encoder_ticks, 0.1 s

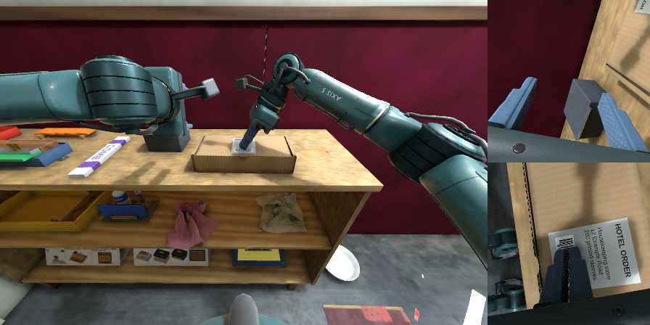R joints 94 19 -71 70 -74 88 -36, 533 -1 76, -2 49 -87, 100 2 -2, 4. L joints 119 44 -93 127 -133 85 -3, 509 138 184, 94 1 -34, -34 -1 -94, 70. Torso joints 190. Base. Head 0 34. Camera 118 0 297, 83 0 -56, 0 -100 0
3121,2263,1238,2849,1204,3045,1636,4,3399,2550,993,3494,536,3011,2011,70,190,0,0,2048,2048,2439

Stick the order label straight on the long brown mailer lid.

3160,2266,1256,2812,1227,3092,1621,29,3399,2549,993,3493,536,3011,2011,70,190,0,0,2048,2047,2439
